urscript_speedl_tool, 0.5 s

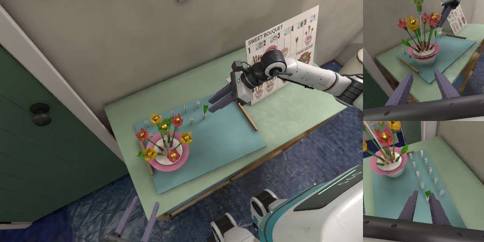R 107 621 401, -59 81 -3, 7 9 99, 32. L -129 656 50, 23 44 87, 97 0 -26, 60. Camera 765, -2 88 47, 100 2 0

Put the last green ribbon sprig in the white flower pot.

speedl(in_tool([-0.034, 0.026, 0.041, -0.14, -0.02, -0.06]), a=5) # right
rq_move(191) # right
speedl(in_tool([0.000, 0.000, 0.000, 0.00, 0.00, 0.00]), a=5) # left
rq_move(135) # left
